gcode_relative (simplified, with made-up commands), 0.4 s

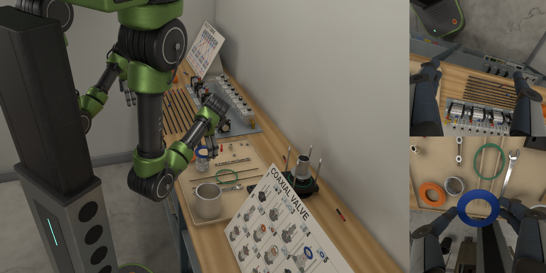R 395 -132 1006, 1 0 -100, -38 -92 -1, 71, tips 0 -44 145, 12 43 146, -12 45 146. L 414 321 1091, 0 0 -100, 42 91 0, 126, tips 0 75 145, 12 -74 147, -12 -74 147. Base. Camera -461 -785 1780, 66 51 -55, 61 -79 1

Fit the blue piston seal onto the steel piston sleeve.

T1 G91 G1 X41.4 Y-11.7 Z89.2 A-0.3 B0.1 C-2.0 S56.4
